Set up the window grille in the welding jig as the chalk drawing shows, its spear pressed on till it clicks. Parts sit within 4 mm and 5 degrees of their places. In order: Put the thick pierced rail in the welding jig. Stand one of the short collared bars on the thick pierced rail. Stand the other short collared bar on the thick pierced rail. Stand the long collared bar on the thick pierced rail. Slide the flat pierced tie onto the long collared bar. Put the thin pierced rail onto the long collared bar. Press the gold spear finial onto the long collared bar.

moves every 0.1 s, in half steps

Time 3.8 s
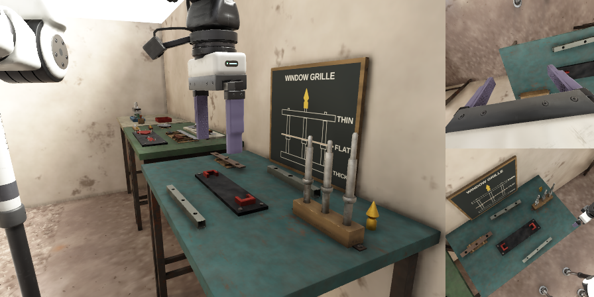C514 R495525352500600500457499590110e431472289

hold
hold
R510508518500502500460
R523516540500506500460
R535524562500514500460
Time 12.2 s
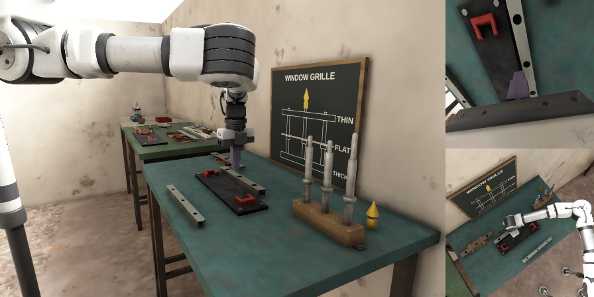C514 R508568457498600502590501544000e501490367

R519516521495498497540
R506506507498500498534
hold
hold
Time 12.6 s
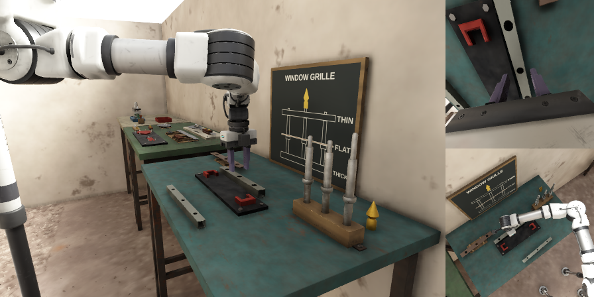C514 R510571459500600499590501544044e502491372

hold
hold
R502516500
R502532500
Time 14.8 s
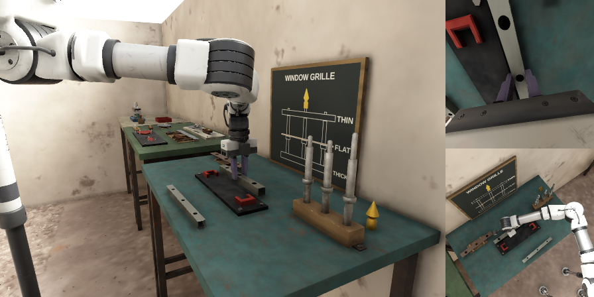C514 R510577459500600499590501544025e502494373

R521442512500502500500
R523446514
R521460512
R514480507
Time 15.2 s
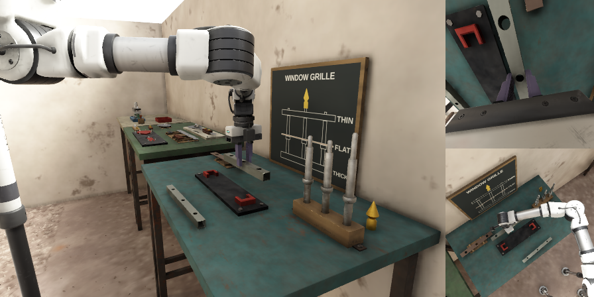C514 R515566462500600499590501543025e502489375

hold
R500498500
hold
R497498496
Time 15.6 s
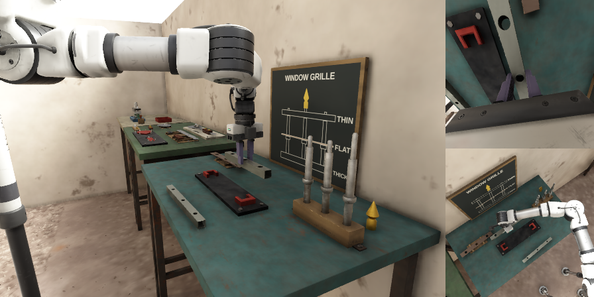C514 R515566462500600499590501544025e502489375

R479498480502502502500
R459500459507502503500
R444500444509502502500
R438502439509502504500e487510415
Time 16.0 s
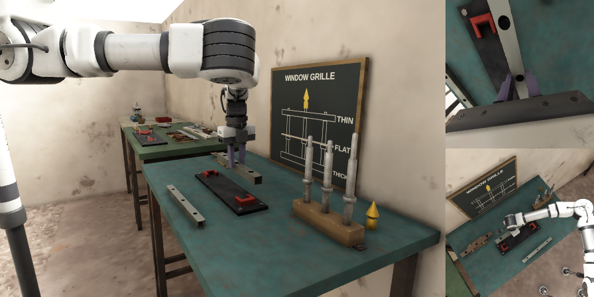C514 R506566453499600504591500542025e501489364

R446506448
R462508463503500504500
R477508478
R487510486
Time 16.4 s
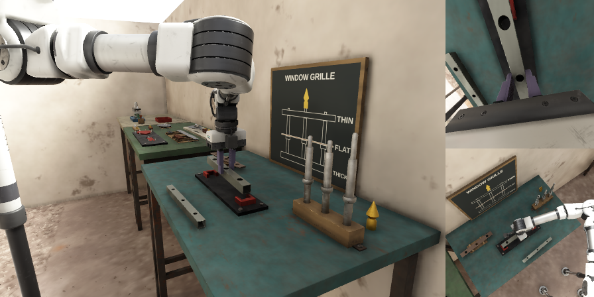C514 R499568446497600507591500542025e499490353

R495516495
R500520498
R500522500
R500520500
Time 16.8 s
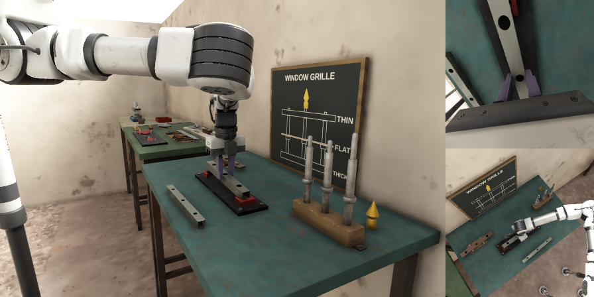C514 R498572445496600506591501542025e499493353

R503512495
R506506491
R504506491498500498500
R503508493491500496500
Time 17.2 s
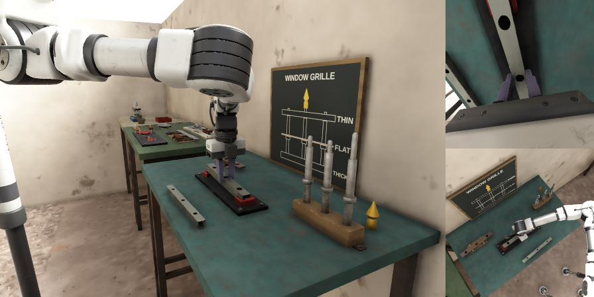C514 R498574445497600506591500542025e499493353

R503512495489500494500
R502512498489500494500
R502508498
R500502500
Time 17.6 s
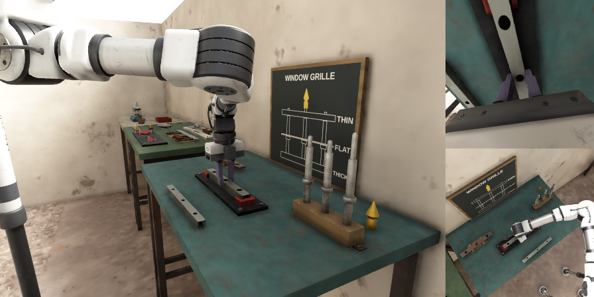C514 R498576445500600500591500542025e500493358

hold
hold
R502500498500500500521
hold
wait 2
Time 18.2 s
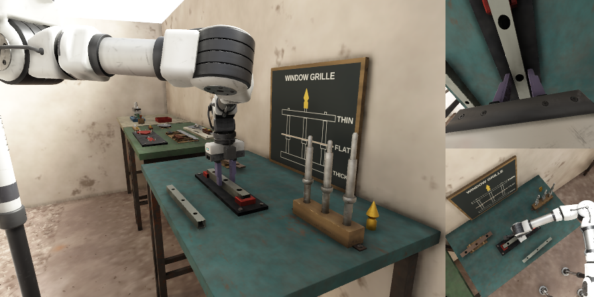C514 R499576444500600500591500542041e500493358

hold
hold
R498488500
R498466500
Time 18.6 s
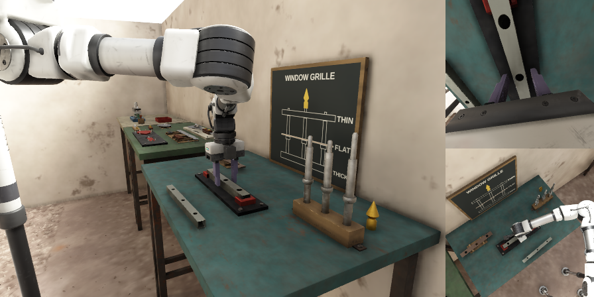C514 R498576444500600500591500542046e500492358

R514444489500500500494
R538432468
R559428449
R568430441
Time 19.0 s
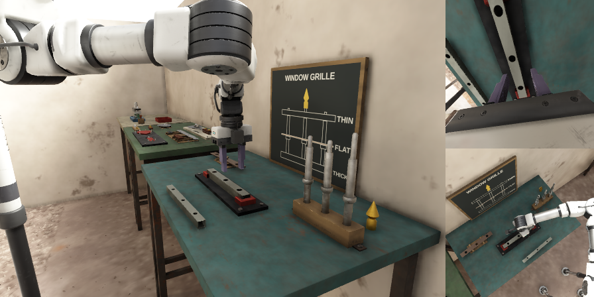C514 R506562438500600500591500542046e498484350

R569434439e482472451
R569436437
R571438436
R573440438
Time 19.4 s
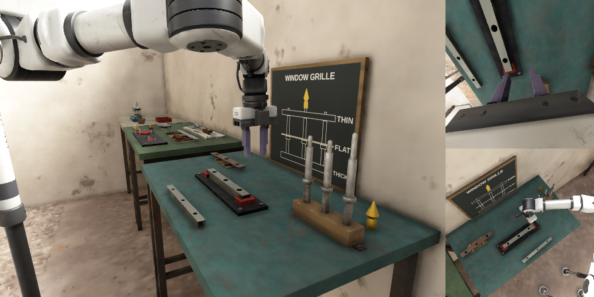C514 R521548425500600500591500542040e494477340

R573438438
R571440436
R573442436
R573444436
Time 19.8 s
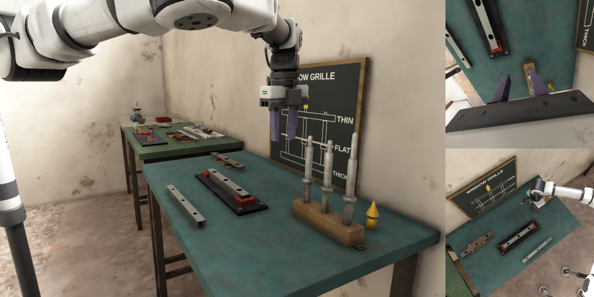C514 R537535412500600500591500542040e491472334

R564458442
R548480457
R532496475
R514502489
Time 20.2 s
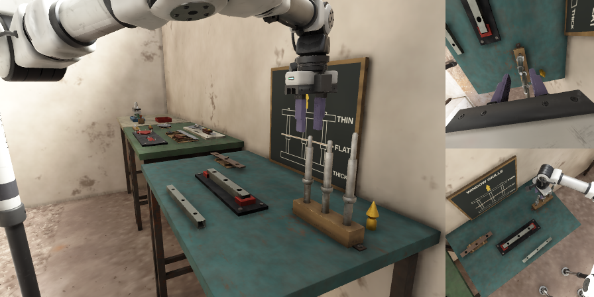C514 R548529402500600500591500542040e490470333

hold
hold
R496510503
R496522503
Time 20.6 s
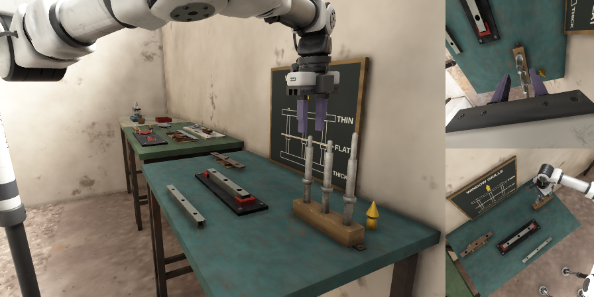C514 R549530402500600500591500542040e490470333

R498536502
R500544500
R500546500
R500544500
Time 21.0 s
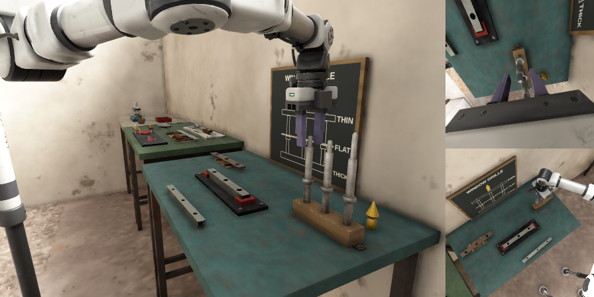C514 R548539402500600500591500542040e490474333

R498538500
R498528500
R500514500
hold
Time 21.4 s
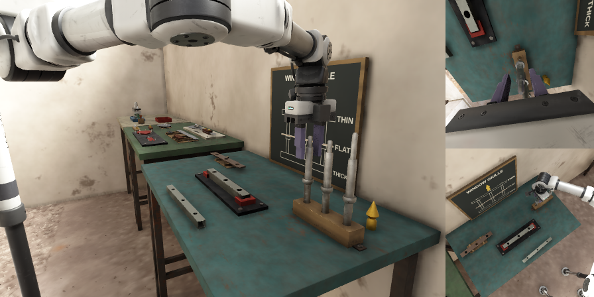C514 R548545402500600500591500542040e491477333

hold
R500500500500500500460
hold
hold
hold
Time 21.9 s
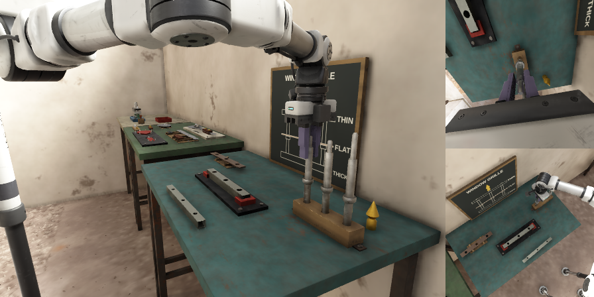C514 R548545402500600500591500542016e491477333

hold
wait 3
R500484500
R500468500
R500454500
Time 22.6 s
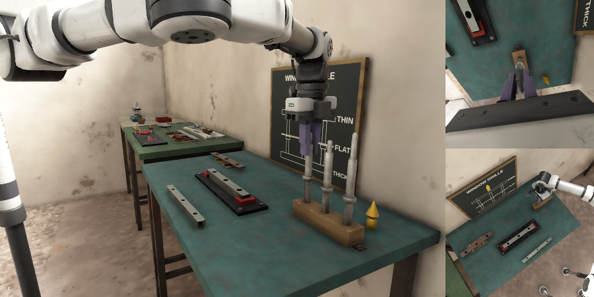C514 R548542402500600500591500542016e490476333

R495448505
R475458530
R450472555
R433484573
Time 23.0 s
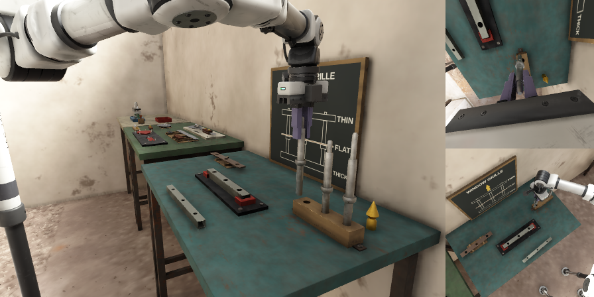C514 R543534408500600500591500542016e491471334

R429490580
R427494582
R425496583
R425498581
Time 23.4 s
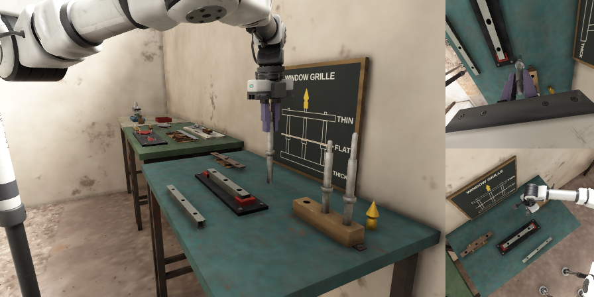C514 R527532425500600500591500542016e494469342

R425498581
R427498580
R427498582502500502500
R425498583
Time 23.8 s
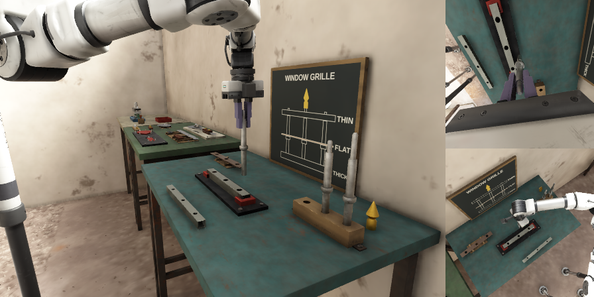C514 R510532443500600500591500542016e497467353

R425498581
R427498580
R430496578
R443496561
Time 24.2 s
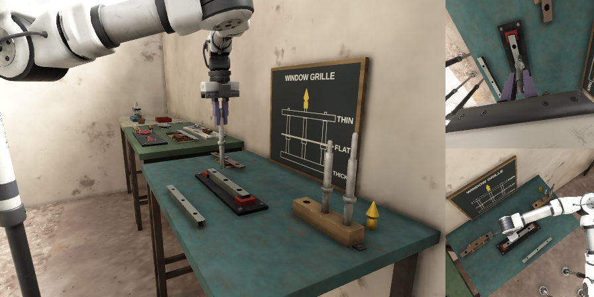C514 R494532460500600500591500542016e500466370

R461498541
R482498520
R493498507
R500498500
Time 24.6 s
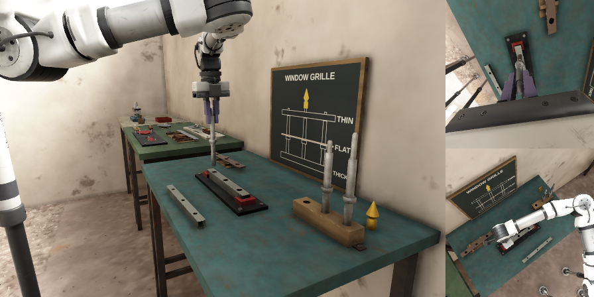C514 R489532465500600500591500542016e500466376

hold
R502500498
R502514498
R502526498
R502528498
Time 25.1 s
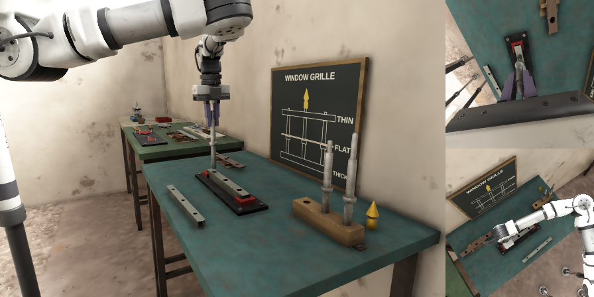C514 R489535465500600500591500542016e500468376

R500524498
R500528498e504524499
R500532500e504524499
R500524500
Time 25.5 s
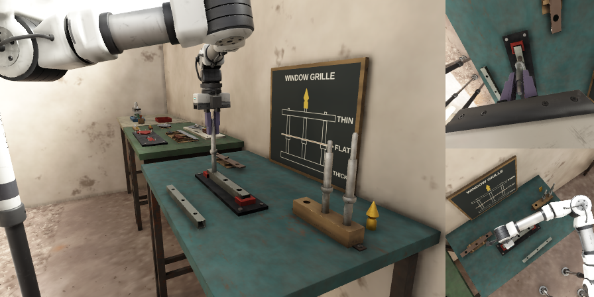C514 R489542465499600500591500542016e501472376

R500512500
R500504500
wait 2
R500502500500500500521
hold
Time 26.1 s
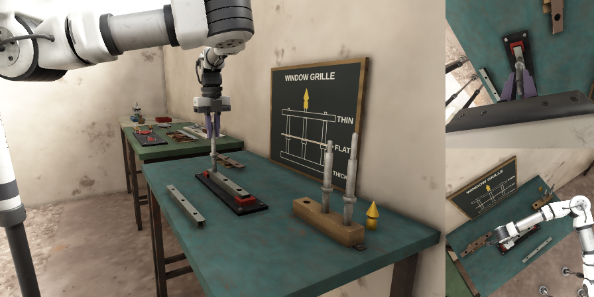C514 R489544465499600500591500542016e501473376

hold
hold
hold
hold
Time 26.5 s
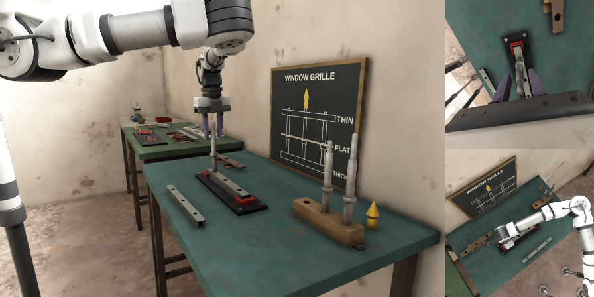C514 R489544465499600500591500542037e501473376

R500490500
R500472500
R498452500
R498436500
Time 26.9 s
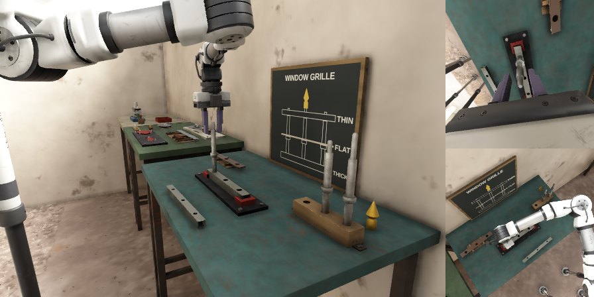C514 R489538465500600500591500542037e501470376

R513432485500500500504
R538436457
R557452431
R567472417
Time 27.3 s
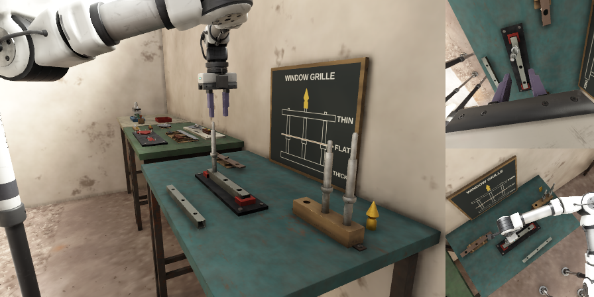C514 R496525457500600501591500542037e499464366

R572488414
R574496413498500500500
R574500411
R572502412
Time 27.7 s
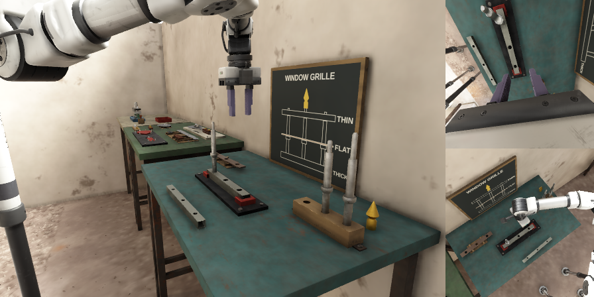C514 R512524438499600500591500542041e496464349

R572502412
R574502413
R574502413
R574502411
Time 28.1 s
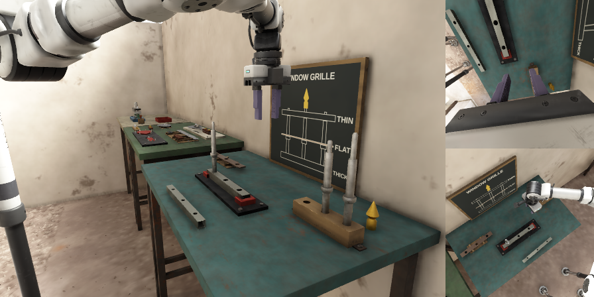C514 R528524419499600500591501542041e491466337

R574502411
R572504412
R572508414
R572512414
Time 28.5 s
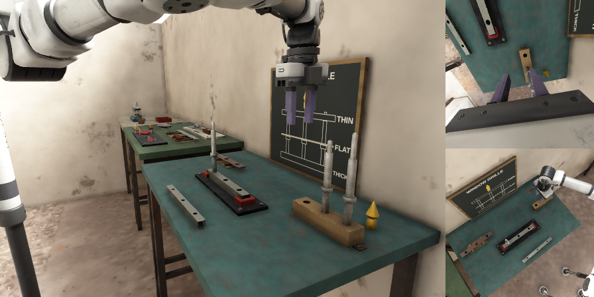C514 R544525400499600501591501542041e488469330

R560518426498500498500
R542524448
R525520472
R510510490
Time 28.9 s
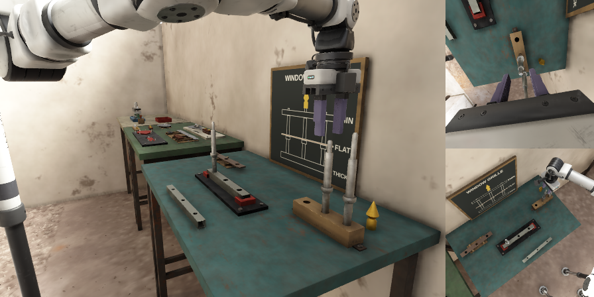C514 R554529389499600500591501542041e487471329

R502502498
hold
hold
R500510502
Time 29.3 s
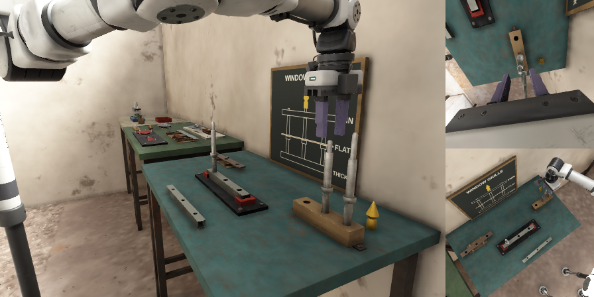C514 R555530388500600500591500542041e487472329

R499520504
R498534502
R500544500
R500546500
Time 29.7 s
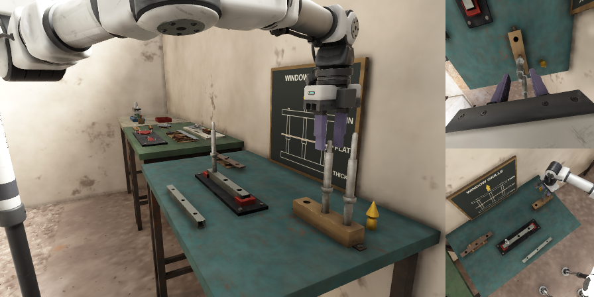C514 R555538389500600500591500542041e488475328

R500542500
R500536500
R500530500
R500516500
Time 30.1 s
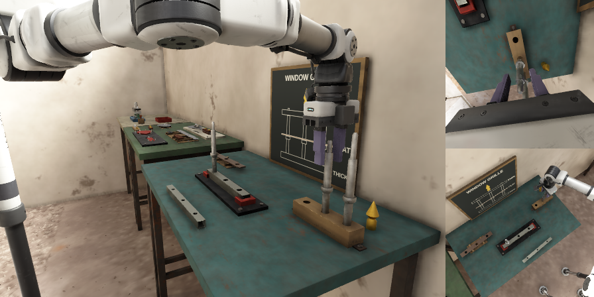C514 R555545389500600500591500542041e488479328

R500504500
hold
R500500500500500500460
hold
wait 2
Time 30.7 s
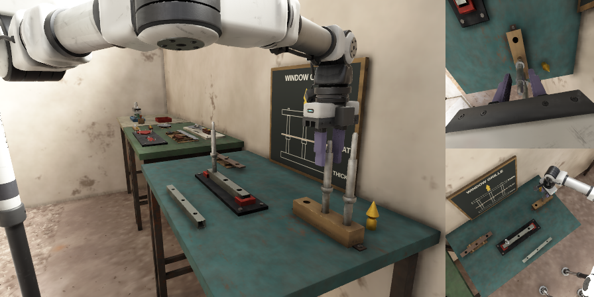C514 R555545389500600500591500542028e488479328

hold
hold
hold
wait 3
R500484500
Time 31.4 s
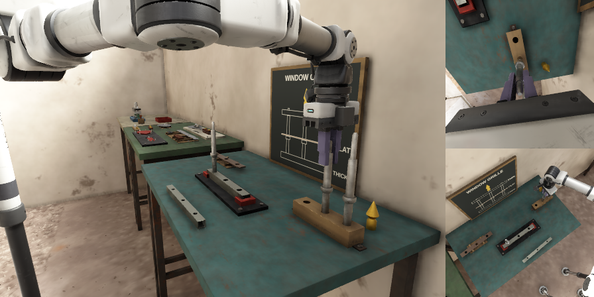C514 R554545389500600500591501542016e488479328

R500466500
R500452500
R495450503
R472460522
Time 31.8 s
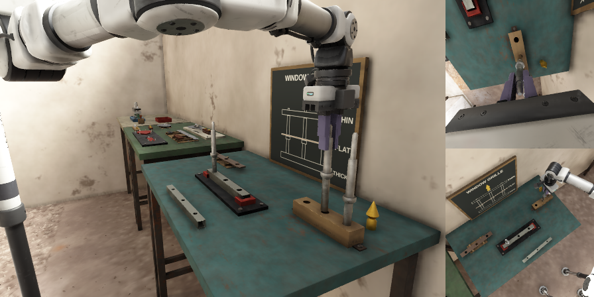C514 R553536389500600500591500542016e488475328

R448472543e495488495
R428484558
R421490563
R419494564
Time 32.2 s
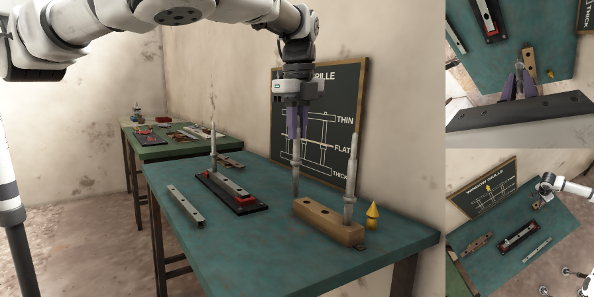C514 R538533402500600499591500542016e487472327

R419498564
R419498564
R417498564
R419498564
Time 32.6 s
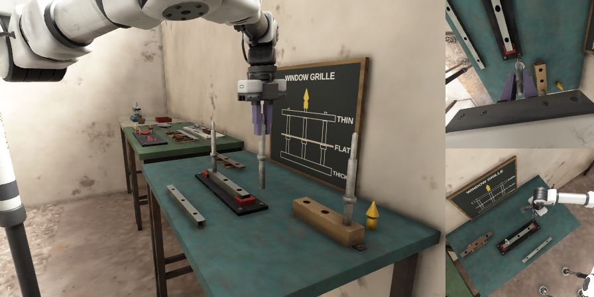C514 R520533415500600499591500542016e488470330

R425498560
R441498549
R460498533
R479498517
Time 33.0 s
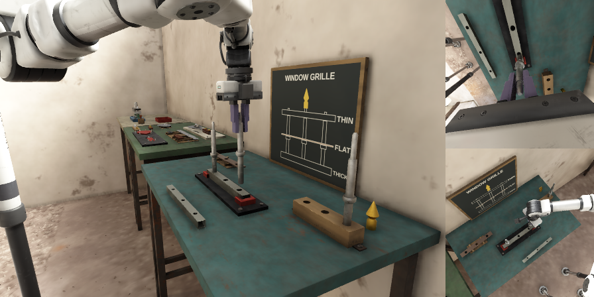C514 R508533424500600499591500542016e491469336

hold
hold
hold
R498514500
R496528503
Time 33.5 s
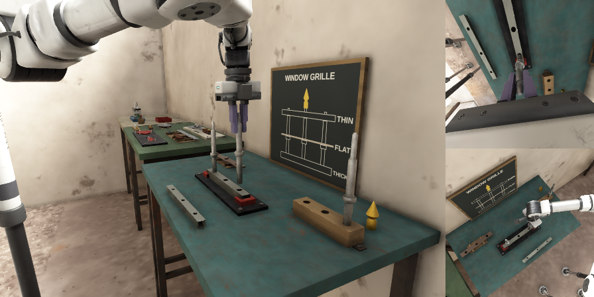C514 R508534424500600499591500542016e491469336

R496528503
R498524500
R500526500
R500532500
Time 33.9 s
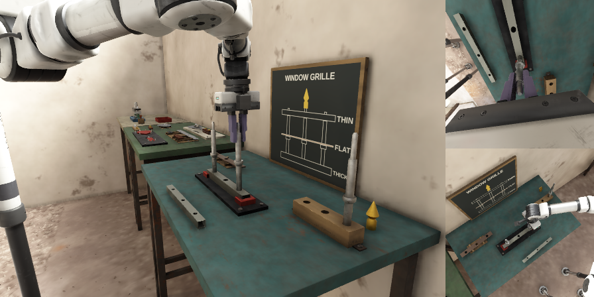C514 R507540425500600499591500542016e492472337

R500526500
R500514500
hold
hold
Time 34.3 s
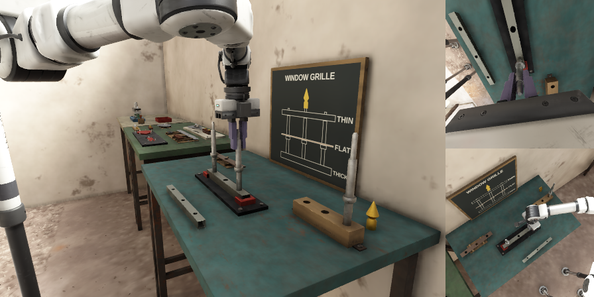C514 R507544425500600499591500542016e492474337

R500502500500500500521
hold
hold
hold
hold
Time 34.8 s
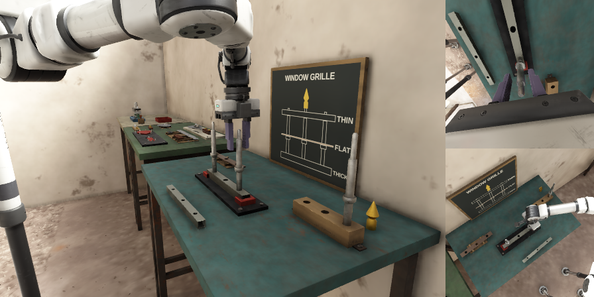C514 R507544425500600499591500542037e492474337

hold
R500490500
R500474500
R500452500
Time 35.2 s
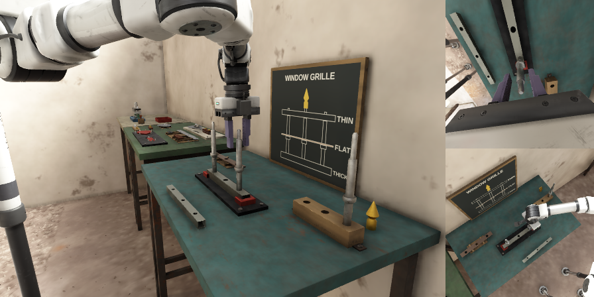C514 R507542425500600499591500542037e492473337

R500434500e495476495
R514428487500500500504
R537434464
R558446443
